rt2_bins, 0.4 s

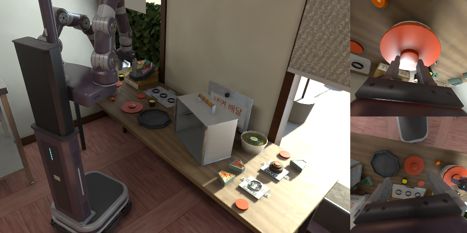R 331 -114 308, 0 0 -100, 0 100 0, 94. L 507 172 106, 31 0 -95, 3 100 0, 44. Base. Camera -885 -1068 946, 76 38 -53, 48 -88 5

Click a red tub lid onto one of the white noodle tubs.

0 128 128 128 128 128 128 0 124 129 123 128 118 128 161 128 128 128
